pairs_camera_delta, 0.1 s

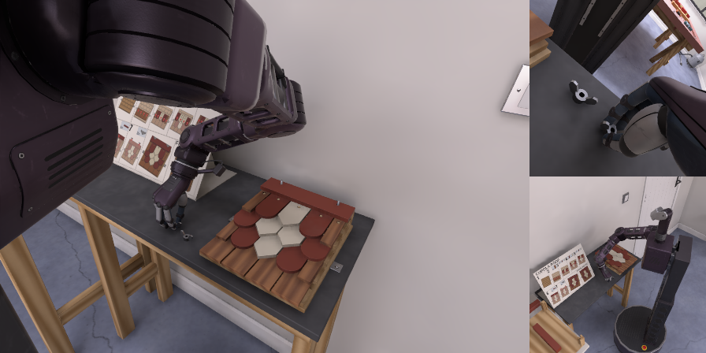R -215 111 705, -7 86 50, -55 39 -74, 6, tips 12 28 105, 21 47 106, 5 48 105, -8 33 50, -18 33 45. Base. Camera 475, 6 -86 -50

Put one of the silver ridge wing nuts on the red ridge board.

position x=+3 y=-17 z=-8 rotation rx=-0.1 ry=+0.8 rz=+0.6 grip=-6 thumb thumb_x=+3 thumb_y=+12 thumb_z=-3 index index_x=-2 index_y=-7 index_z=-3 middle middle_x=+0 middle_y=-5 middle_z=-2 ring ring_x=+0 ring_y=+0 ring_z=-1 little little_x=+0 little_y=+1 little_z=-1 | base forward=+0 left=+0 turn_left=+0.0
